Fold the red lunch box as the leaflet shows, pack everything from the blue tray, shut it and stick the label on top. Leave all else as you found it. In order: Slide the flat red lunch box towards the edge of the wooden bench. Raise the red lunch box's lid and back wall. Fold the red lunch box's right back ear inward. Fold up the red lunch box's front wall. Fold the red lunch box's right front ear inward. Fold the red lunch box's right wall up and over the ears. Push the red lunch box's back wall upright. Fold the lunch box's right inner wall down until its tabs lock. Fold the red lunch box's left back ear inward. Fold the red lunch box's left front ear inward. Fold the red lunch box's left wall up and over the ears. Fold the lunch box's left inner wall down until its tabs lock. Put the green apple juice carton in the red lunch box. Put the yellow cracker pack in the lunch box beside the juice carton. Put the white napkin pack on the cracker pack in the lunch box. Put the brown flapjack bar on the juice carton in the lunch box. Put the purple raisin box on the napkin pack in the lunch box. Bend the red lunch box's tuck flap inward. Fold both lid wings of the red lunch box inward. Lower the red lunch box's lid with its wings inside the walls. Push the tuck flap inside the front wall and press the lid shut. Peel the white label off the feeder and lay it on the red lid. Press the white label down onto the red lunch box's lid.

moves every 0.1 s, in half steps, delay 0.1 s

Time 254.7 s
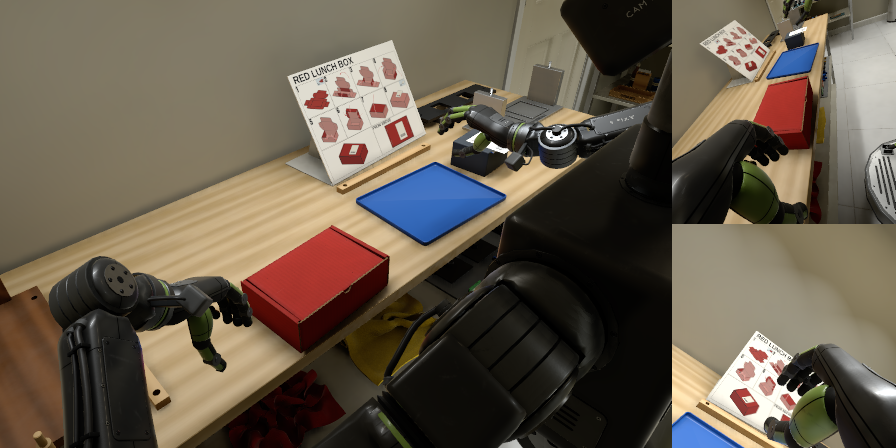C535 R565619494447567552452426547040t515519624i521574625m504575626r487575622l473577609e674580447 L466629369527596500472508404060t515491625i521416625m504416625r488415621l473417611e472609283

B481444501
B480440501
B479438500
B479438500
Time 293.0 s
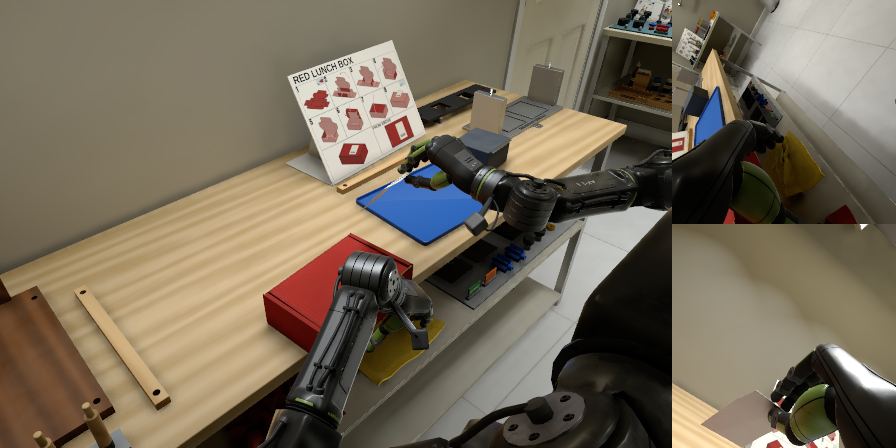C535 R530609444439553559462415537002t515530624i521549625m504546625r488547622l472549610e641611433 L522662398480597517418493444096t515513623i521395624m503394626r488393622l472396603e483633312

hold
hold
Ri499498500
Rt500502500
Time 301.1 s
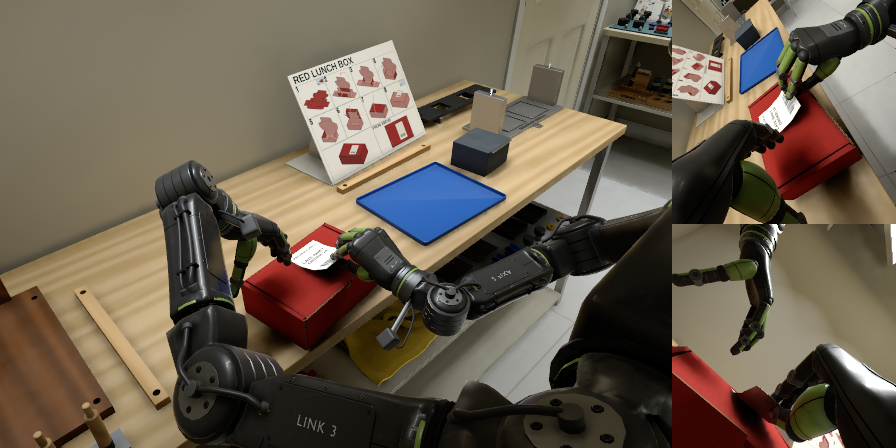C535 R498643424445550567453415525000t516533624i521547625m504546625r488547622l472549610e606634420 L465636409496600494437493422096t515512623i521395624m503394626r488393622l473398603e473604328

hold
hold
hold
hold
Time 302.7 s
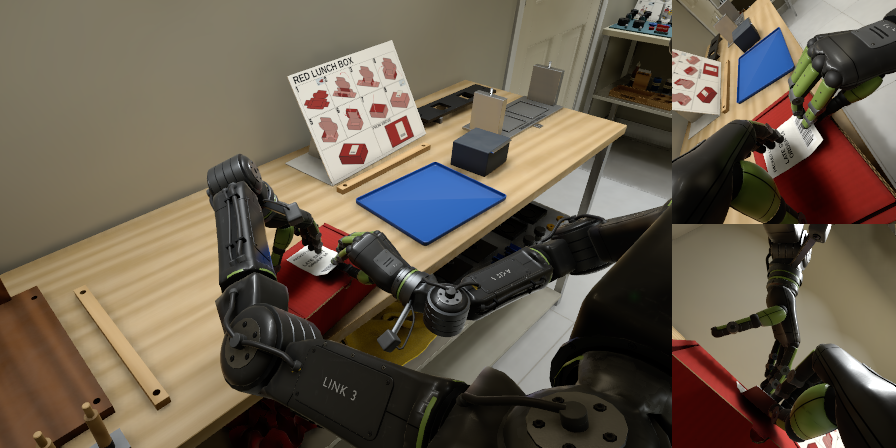C535 R498644424446551567452416526000t516534624i521547625m503546625r488547622l472549610e606634420 L477642424496600494437492422096t515512623i521395624m503394626r488393622l473398603e481605339

L501518496
L501514499
Rm501499500 L501518499m501500500
L500518497
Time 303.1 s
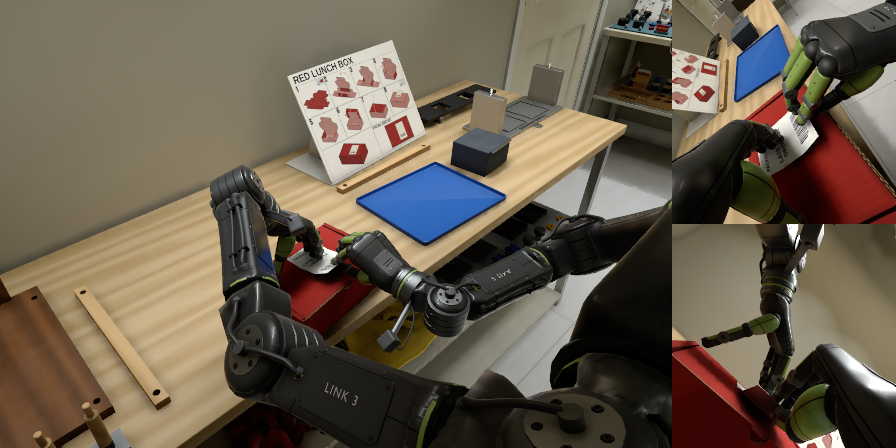C535 R498644424446551567452416526000t515533623i521547625m503546625r488547622l472549610e606634420 L478646424496600495437494422096t515512623i521395624m504394625r488393622l473398603e482607339

hold
Lm500498501
hold
Rt500502500
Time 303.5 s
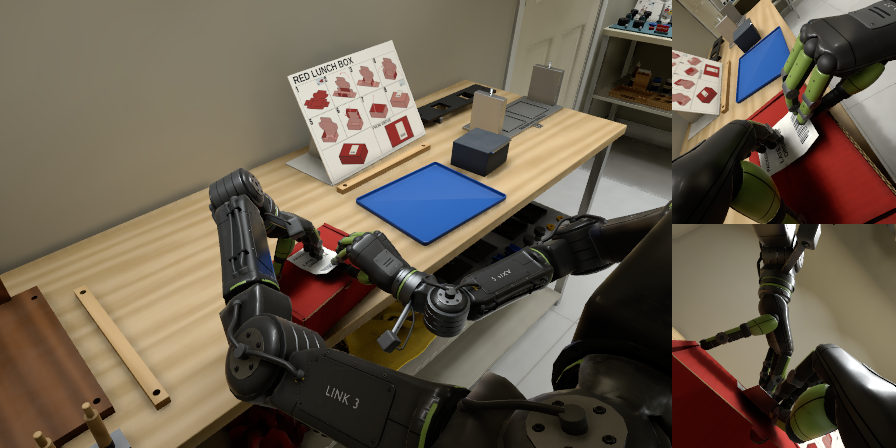C535 R498644424446551567452416526000t515533623i521547625m504546625r488547622l472549610e606634420 L478646424496600497437496422096t515512623i521395624m505395624r488393622l473398603e482607339

R500496500t500501500 Lm499497501
R500494500t500499500i500501500m500501500r500501500l500501500 Li500499501
R499494501t500497500i500503501m500504500r500504500l500504500
R499494501t500495500i500506501m500506500r500506500l500505500 Li500500501m499496501l499498499
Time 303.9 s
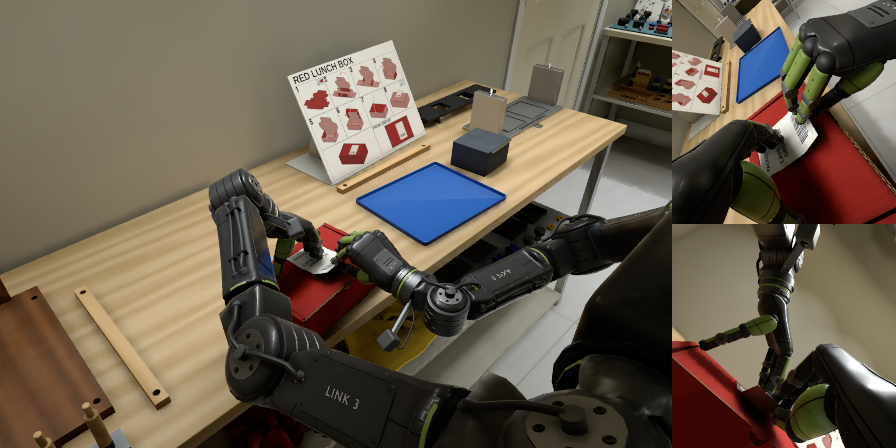C535 R498643424446551567452416526000t515532624i521546624m504546625r488548621l472550610e606634420 L477646424497600497437496422096t515512623i521394624m505395625r488393622l473398603e482607338

R499494501t500487500i500521501m500518500r500520502l500516500
R499494501t500486500i500518501m500516501r500517501
R499494501t500487500i500515500m500513500r500511499l500508500
R499494501t499492500i500505499r500503499l500506499 Lm498496501
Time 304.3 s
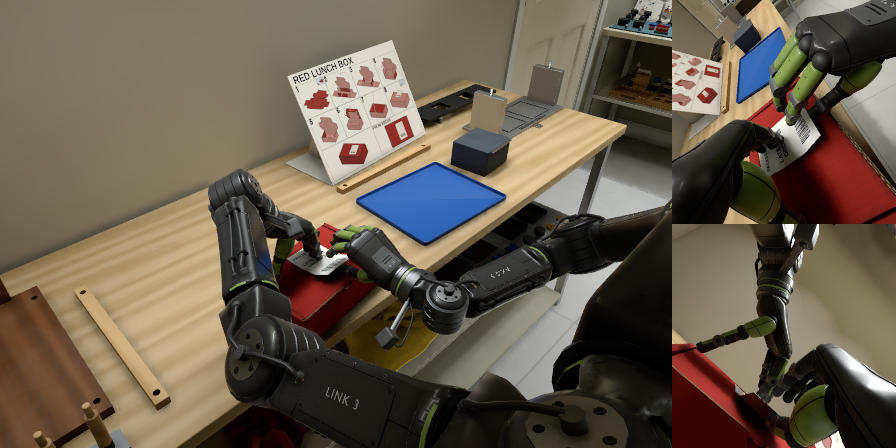C535 R498642424446551567452416526029t516519624i521564626m504563625r488566623l473565610e605633420 L477646424497600497437496422096t515512623i521396625m505395625r488393622l472396603e482607338

R499492501 Li499498499
R499494501t498498500 Lm498495501
Rt498500500l500501500
R501498501t498502500 Li500497499
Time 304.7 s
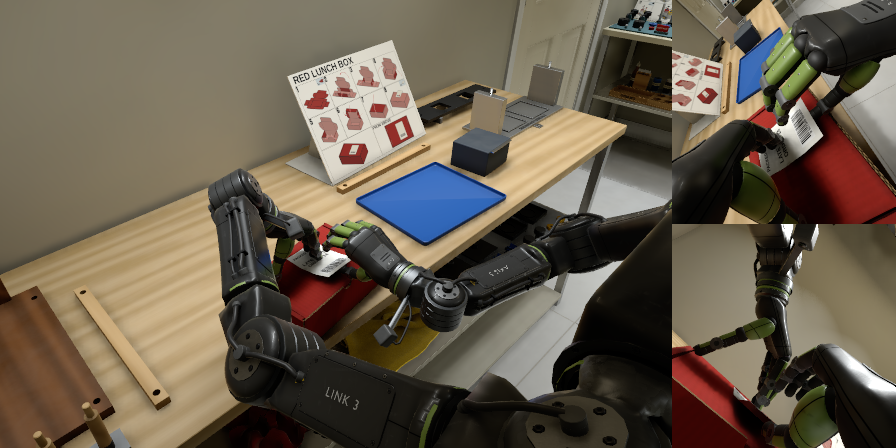C535 R497641424446551567452416526038t515514624i521566625m504566625r487567622l472569609e605633420 L477646424497600498437496422096t515512623i520397625m504395626r488393622l472396603e482607338

Rt499503500 Li501497499
Rt499503500 Lm498495500
Rt499503500
Rt499503500 Lm498494500
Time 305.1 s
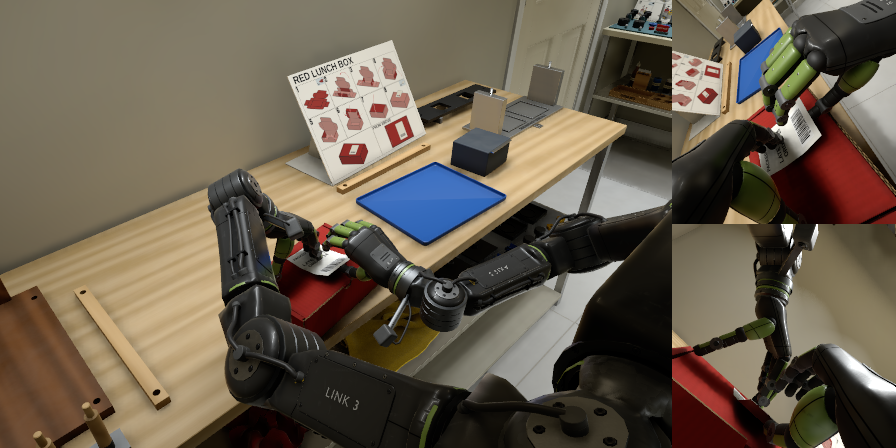C535 R497641424446551567452416526034t515517624i521566625m504566625r487567622l473569609e605633420 L477646424497600498437496422096t515512623i521395625m504394626r488393622l472396603e482607338

Lm498494499
R502500504t499502500
hold
hold
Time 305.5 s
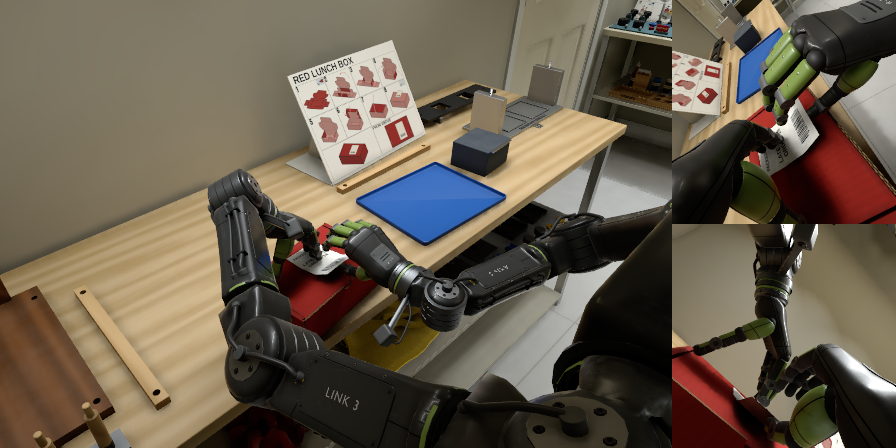C535 R497641424446551567452416526032t515520624i521566625m504566625r487567622l473569609e605633420 L477646424497600498437496422096t515512623i521396625m504394625r488393622l472396603e482607338

hold
hold
hold
Rt498499500
Rt498499501 Lm498494500
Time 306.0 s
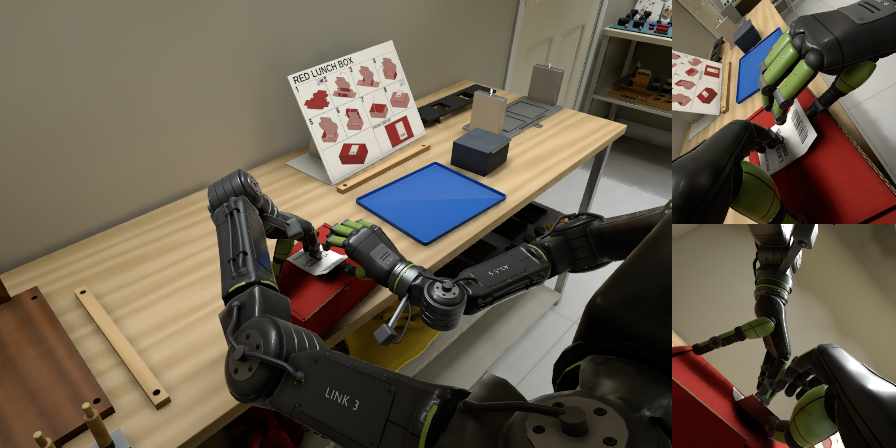C535 R497641425446551567452416526031t515520624i521566625m504566625r487567622l473569609e605633421 L477646424497600497437496422096t515512623i521396625m504394625r488393622l472396603e482607338

R504498498
R510498495
R512500492
R514500491
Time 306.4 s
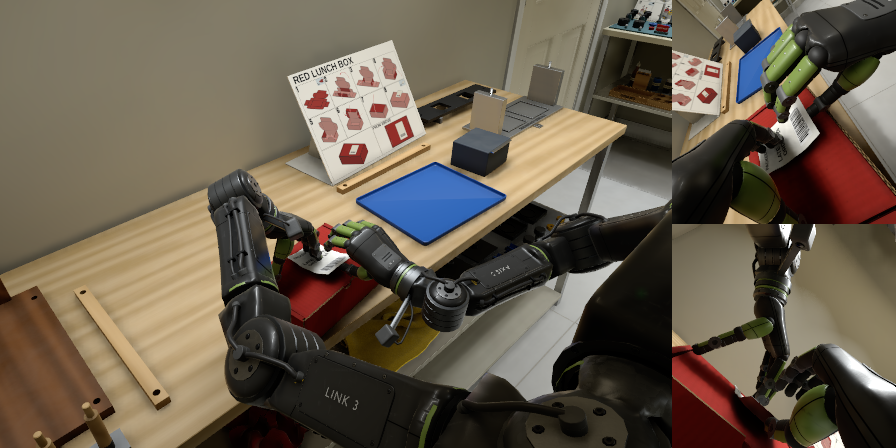C535 R498641424446551567452416526032t514519625i521566625m504566625r487567622l473569609e606634420 L477646424497600497437496422096t515512623i521395625m504392625r488393622l472396603e482607338

R513498488t500501499
R513498488t501504499 Lm499497501
R511500491t501507499
R505500497t501506500
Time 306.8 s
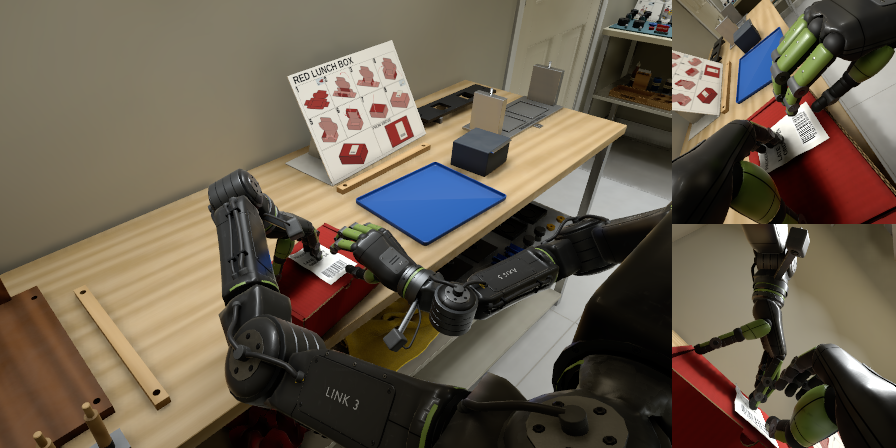C535 R501641422446551567452416526030t514522624i521566625m504566625r487567622l473569609e607634420 L477646424497600497437496422096t515512623i521396625m503392625r488393622l472396603e482607338

Lm499498500
hold
Rt500501500 Lm499499500
hold
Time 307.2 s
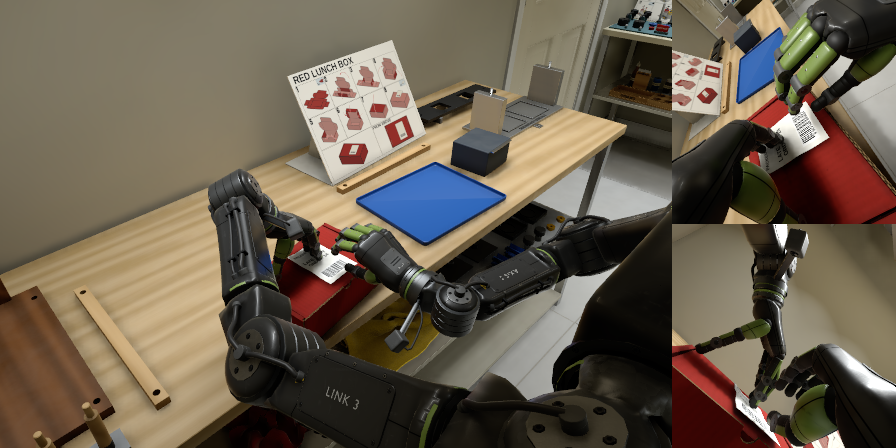C535 R501641422446551567452416526025t515527624i521566625m504566625r487567622l473569609e608634420 L477646424497600497437496422096t515512623i521396625m504392625r488393622l472396603e482607338

Lm500499501
R501498499
Lm500500501
hold
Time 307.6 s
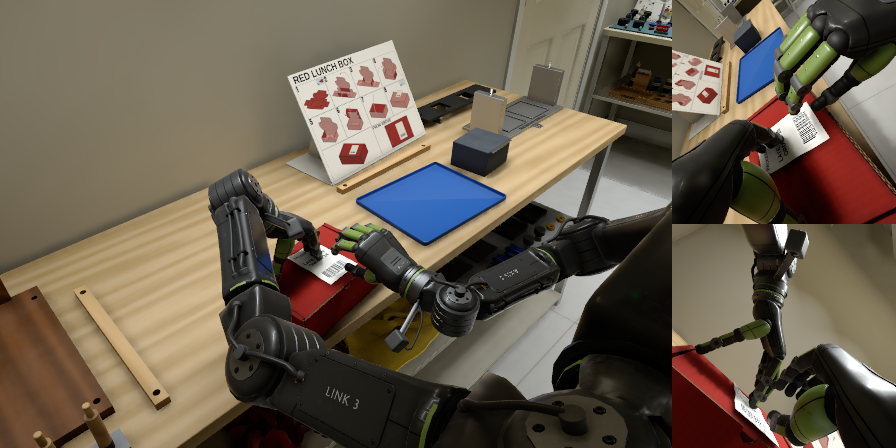C535 R501641421446551567452416526024t515527624i521566625m504566625r487567622l473569609e608634420 L477646424497600497437496422096t515512623i521396625m504392625r488393622l472396603e482607338

hold
R503498497
R507498493 L501512496
R509498492 L503504494m500501502
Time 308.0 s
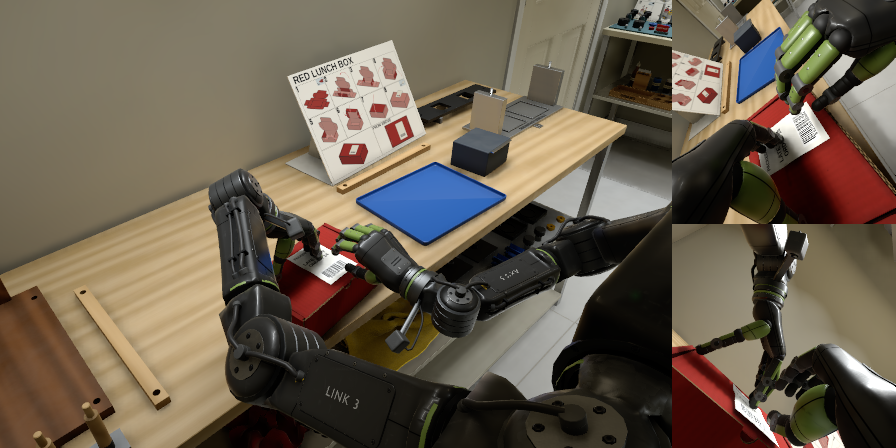C535 R501641421446551567452416526024t515527624i521566625m504566625r487567622l473569609e608635420 L477646424497600497437496422096t515512623i521396625m504392625r488393622l472396603e482607338

R510498495 L504492493
R511496494e502496504 L511484488
R511496491 L522478482
R509494490 L538482470m500501499
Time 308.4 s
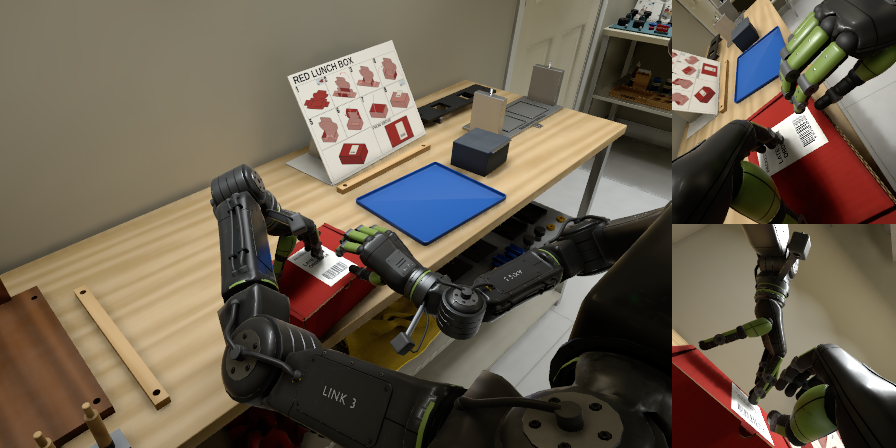C535 R504641420446551567452416526024t515527624i521566625m504566625r487567622l473569609e609634420 L480644422496600495437493422096t515512623i521396625m504393627r488393622l472396603e480608337

R508496491 L546490461
R508496491 L540498464500500500500e487522467
R509496492 L528504474
R511496494 L515512486
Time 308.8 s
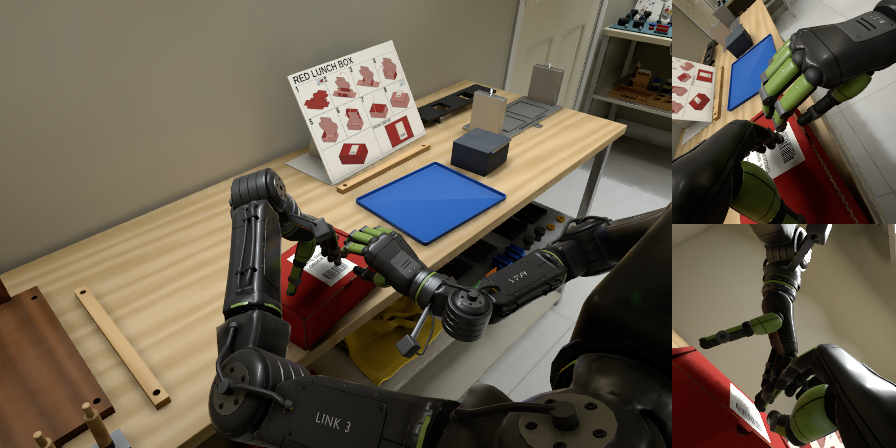C535 R505640418446551567452416526024t515527624i521566625m504566625r487567622l473569609e609635420 L487643416495600495437493422096t515512623i521396625m504394626r488393622l472396603e478612331

R515496495 L505516497
R521494495 L501516499
R524492494 L501514499
R525490496
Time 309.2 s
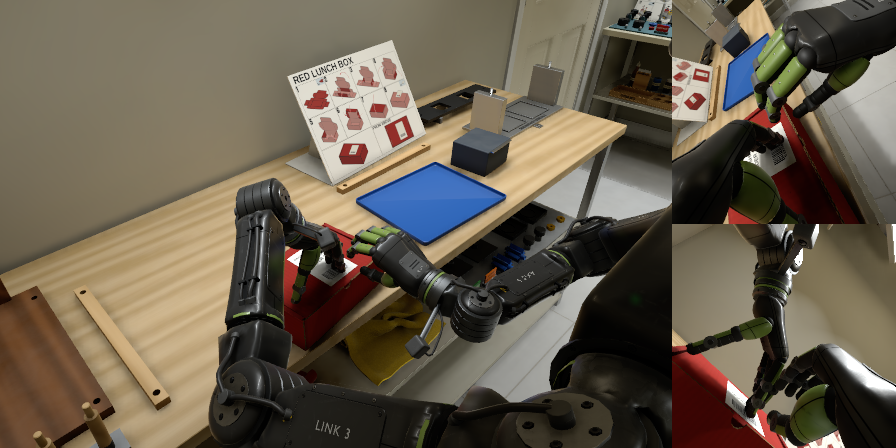C535 R509639417446551567452416526024t515527624i521566625m504566625r487567622l473569609e613635420 L489646415496600495437494422096t515512623i521396625m504395625r488393622l472396603e478615329

R524492497 L500508497
R523492499 Lm501499500
R523492499
R515494498 Lm501498500
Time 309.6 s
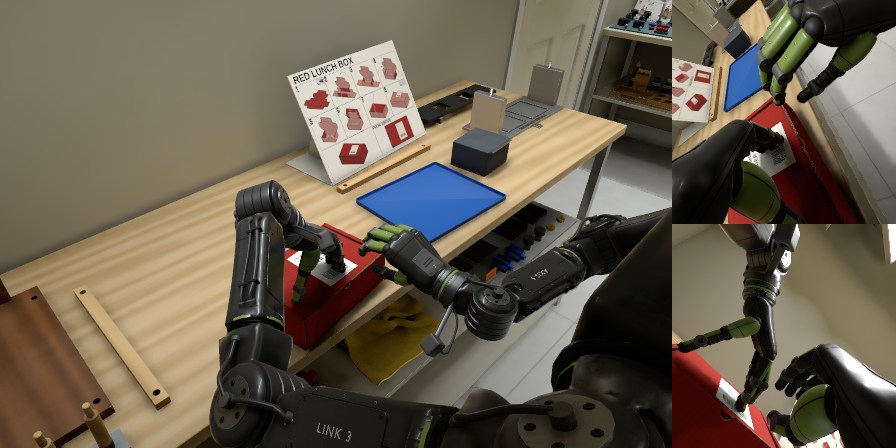C535 R514638417446551567452416526024t515527624i521566625m504566625r487567622l473569609e616635421 L489646415496600496437494422096t515512623i521396625m504395625r488393622l472396603e478615329

hold
hold
hold
R506494505t500488500i500513500m500513500r500511500l500513500 L501494499
R512488513t500487500 L497484500m500498501
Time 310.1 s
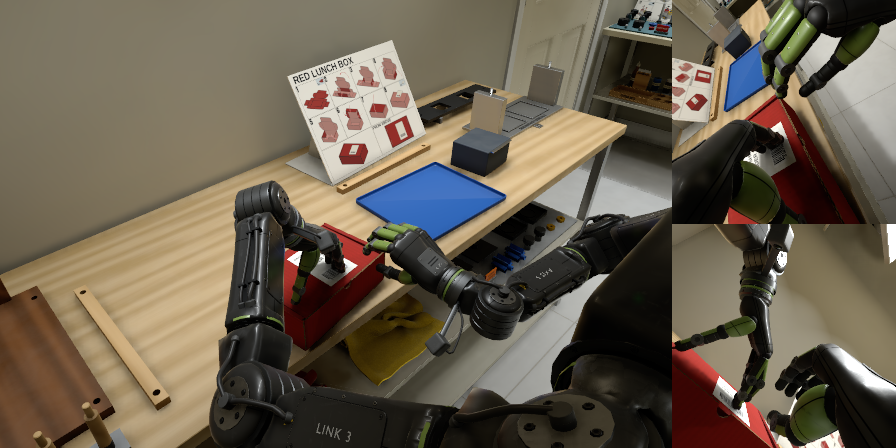C535 R515637417446551567452416526025t515527624i521566625m504567625r487567622l473569609e618634421 L488646415496600496437494422096t515512623i521396625m504394625r488393622l472396603e478615329

R515486516r500510500e515482516 L481482515
R516486515 L466488529m500501500
R514488515 L466500529
R514488515 L476508518
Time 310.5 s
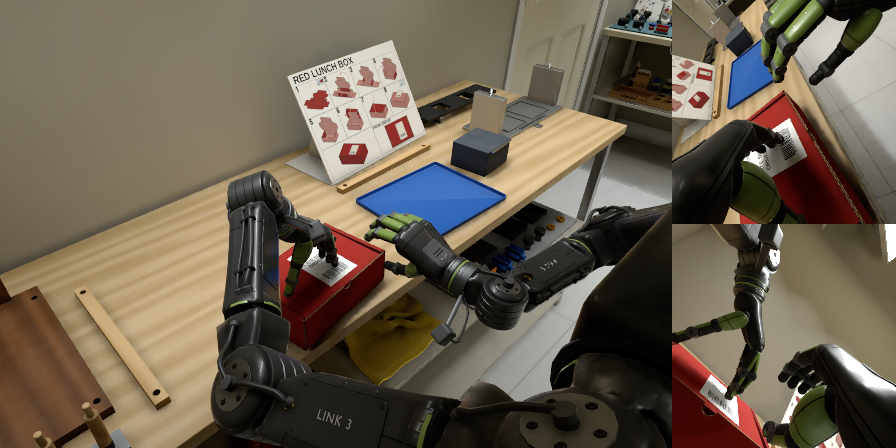C535 R518635421446551567452416526050t515514624i521579625m504579625r487579622l473582609e622631424 L483644419496600494437493422096t515512623i521396625m504393625r488393622l472396603e480610334

R515486513 L488512508
R515488513 L497512500
R514488515 L500510497
R514488515 L500510497
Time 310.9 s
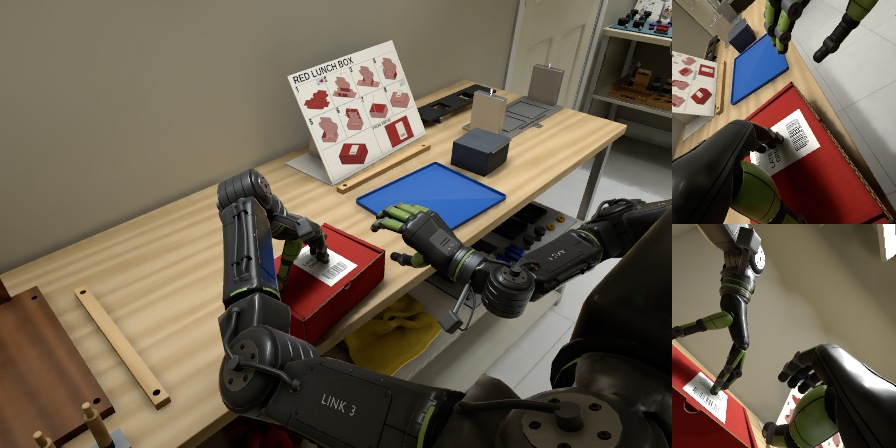C535 R521633424446551567452416526050t515514624i521579625m504579625r487579622l473582609e626628426 L481646421496600495437494422096t515512623i521396625m505394625r488393622l472396603e480609336

R512488516 Lm499499501
R512488516 L500508497
R514488515 L500498497m498499501
R513488512 L496490499
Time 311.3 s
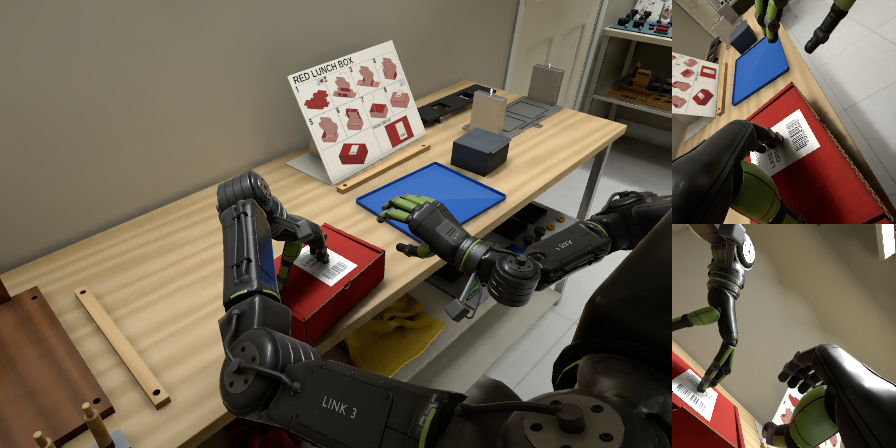C535 R523631427446551567452416526050t515514624i521579625m504579625r487579622l473582609e629626427 L481646422496600496437495422096t515512623i521396625m505395625r488393622l472396603e480610336

R514488515 L481486512m498499500
R514486515e515480511 L468488527m500500499
R515486513e515478511 L469498526m501500500
R515488513 L478508515
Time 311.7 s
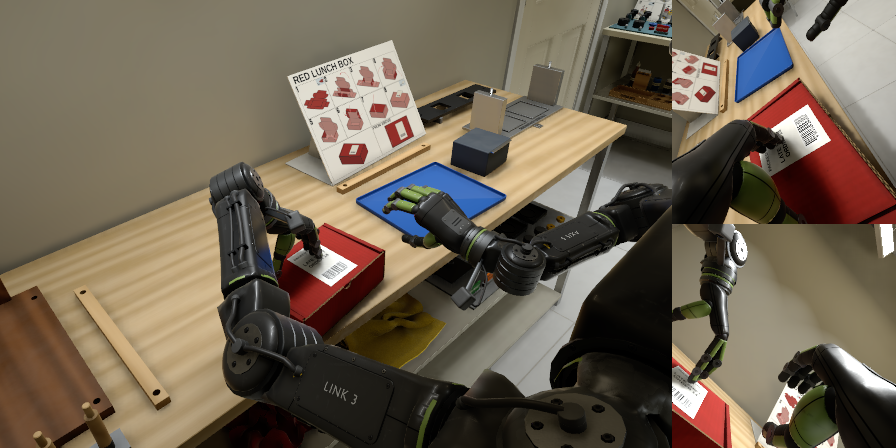C535 R526628431446551567452416526050t515514624i521579625m504579625r487579622l473582609e633623429 L477644425496600495437493422096t515512623i521396625m503393625r488393622l472396603e482605340

R513488512 L490512505
R513486512 L499514499
R512486513 L498514496
R511488515
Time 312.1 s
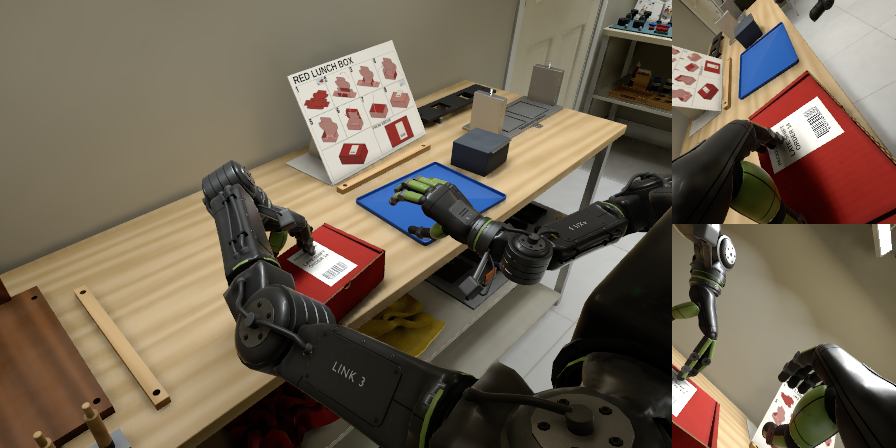C535 R530626435446551567452416526050t515514624i521579625m504579625r487579622l473582609e638618430 L474646428496600496437494422096t515512623i521396625m505394625r488393622l472396603e484602344

R512490516
R512490513 Lm498500500
R507492507 Lm498499500
R501496501
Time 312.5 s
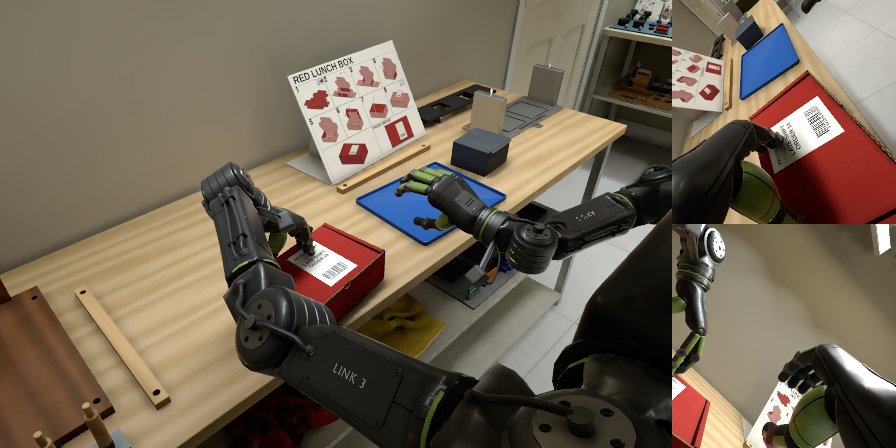C535 R532624438446551567452416526050t515514624i521579625m504579625r487579622l473582609e641616431 L474646428496600497437495422096t515512623i521396625m505394625r488393622l472396603e484602344

hold
Lm498499501
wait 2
Lm497498502
hold
R499500499 Lm497498501
hold
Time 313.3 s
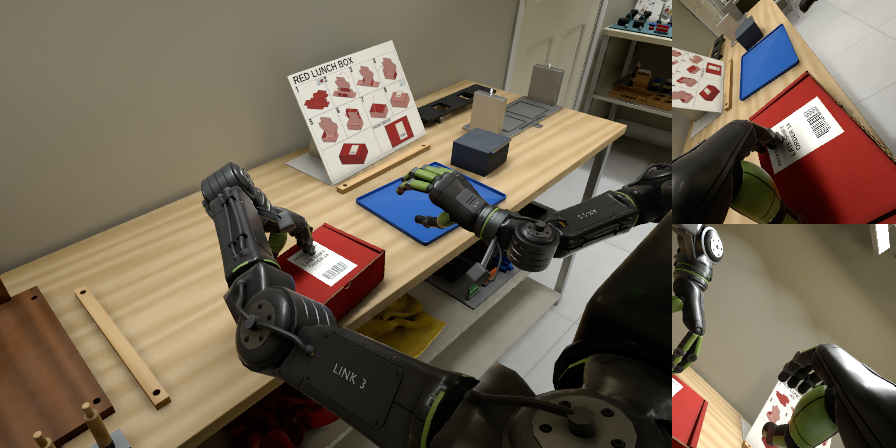C535 R532624438446551567452416526050t515514624i521579625m504579625r487579622l473582609e641615431 L474646428496600497437495423096t515512623i521396625m504395626r488393622l472396603e484602344

Lm497497500
hold
L498510496
L498498496
L498478493
L505444483
L509418465m502501500
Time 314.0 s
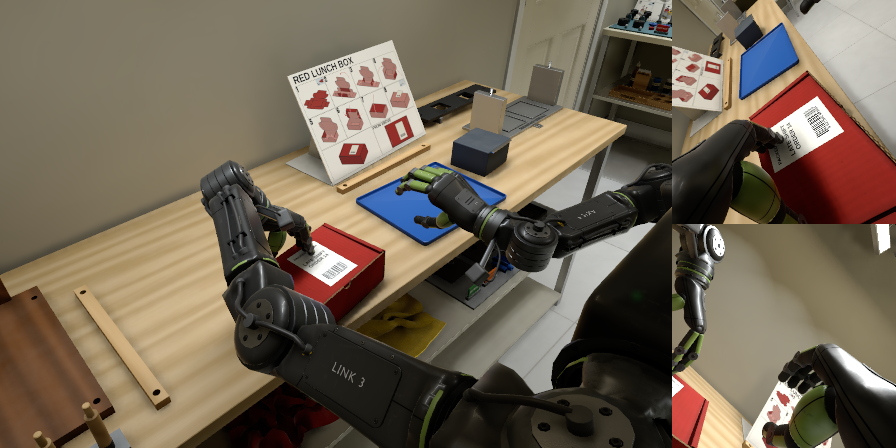C535 R532624439446552567452416526050t515514624i521579625m504579625r487579622l473582609e641615431 L474643427496600495437494422096t515512623i521396625m502391626r488393622l472396603e482601342

L504424436m502502500
L495444410
L491458398e451518416
L493460397e456510417
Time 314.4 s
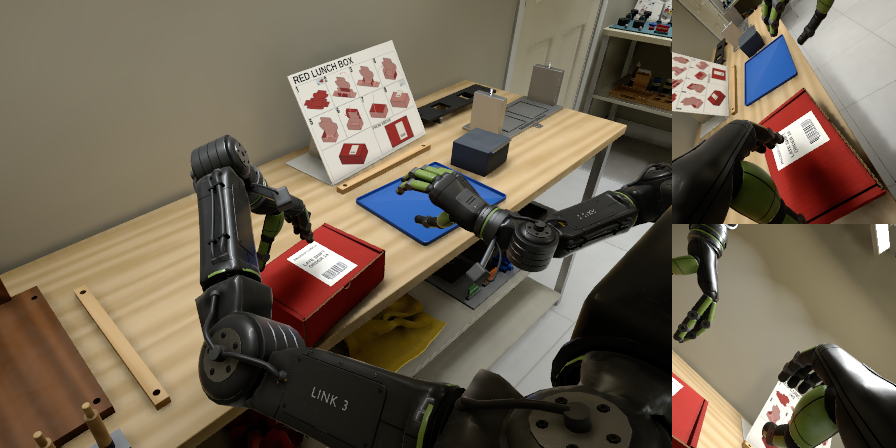C535 R532624438446551567452416526050t515514624i521579625m504579625r487579622l473582609e641615431 L474628412495600495437493422096t515512623i521396625m503393626r488393622l472396603e472604327

L493460397
L493460397
L493462397
L495464404
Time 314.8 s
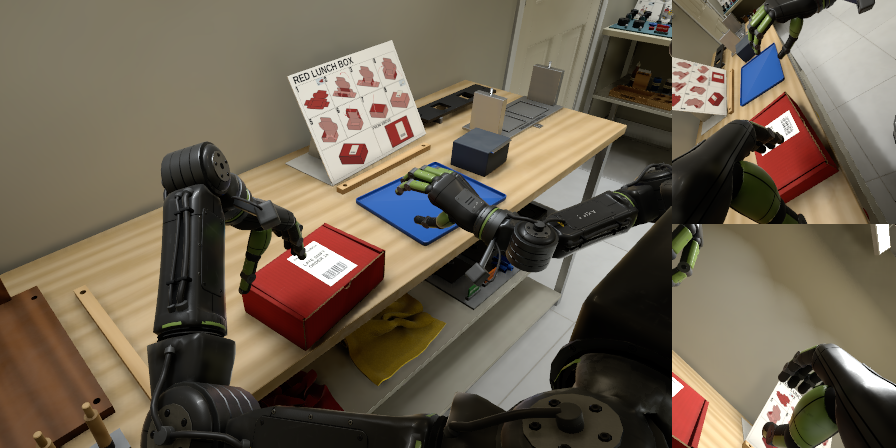C535 R532624438446551567452416526050t515514624i521579625m504579625r487579622l473582609e641615431 L473620391495600495437493422096t515512623i521396625m503393626r488393622l472396603e465605309

L498476439
hold
L501500499
hold
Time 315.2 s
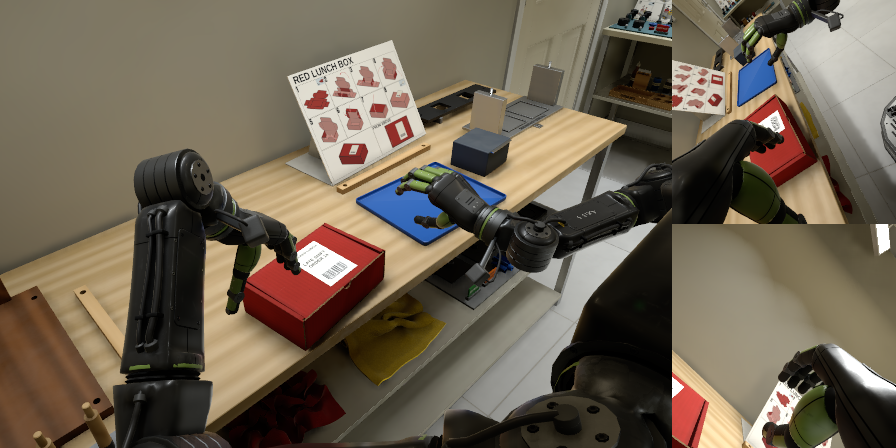C535 R532624438446551567452416526050t515514624i521579625m504579625r487579622l473582609e641615431 L472616380495600495437493422096t515512623i521396625m503393626r488393622l472396603e464605304

L501498499
hold
hold
hold
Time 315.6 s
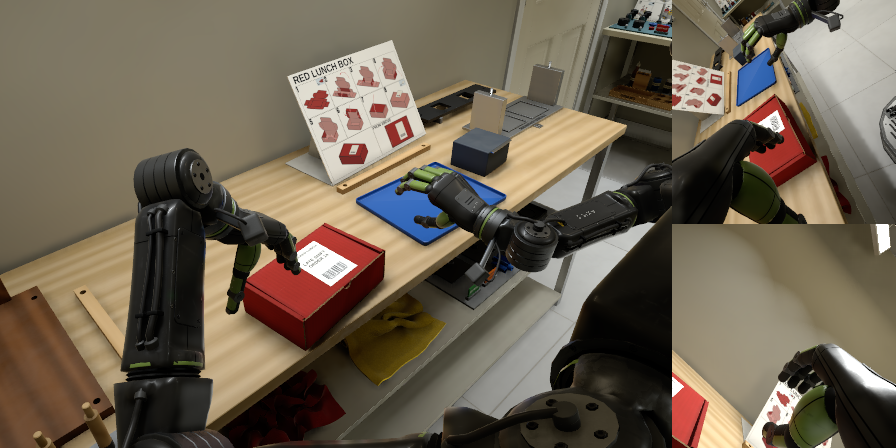C535 R532624438446551567452416526050t515514624i521579625m504579625r487579622l473582609e641616431 L472616380496600494437493423096t515512623i521396625m503393626r488393622l472396603e464605304

R501498499
hold
hold
hold
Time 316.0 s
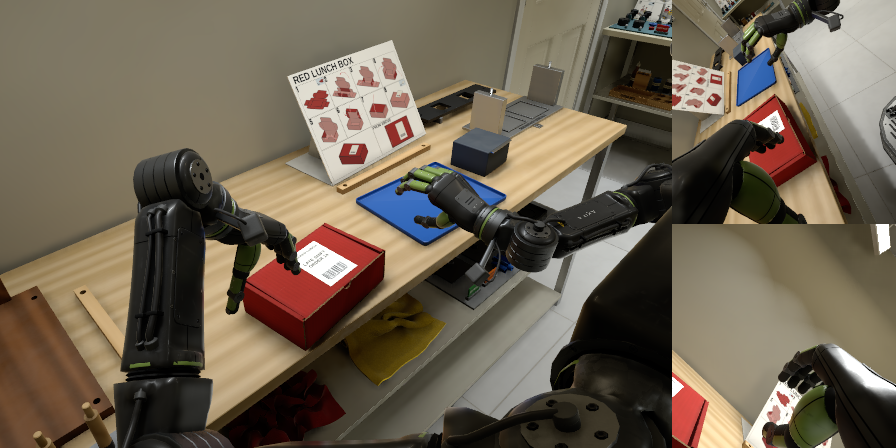C535 R532624438446552567452416526050t515514624i521579625m504579625r487579622l473582609e641616431 L472616380496600494437493423096t515512623i521396625m503393626r488393622l472396603e464605304

hold
hold
hold
hold
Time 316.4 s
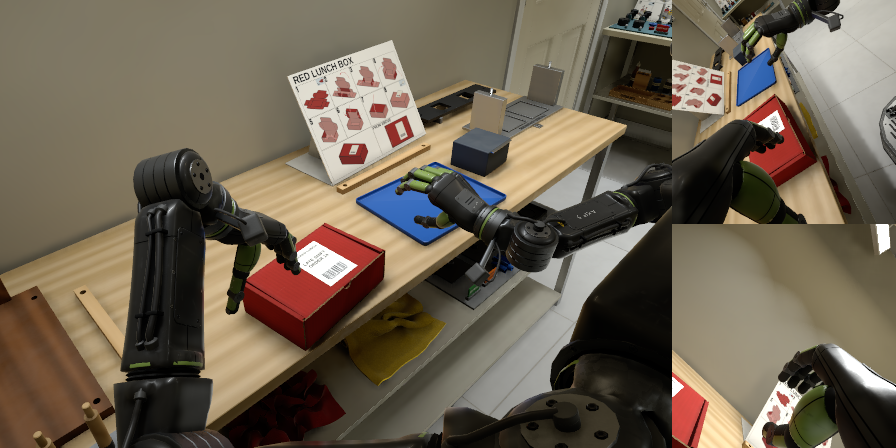C535 R532624438446551567452416526050t515514624i521579625m504579625r487579622l473582609e641616431 L472616380496600494437493423096t515512623i521396625m503393626r488393622l472396603e464605304

done
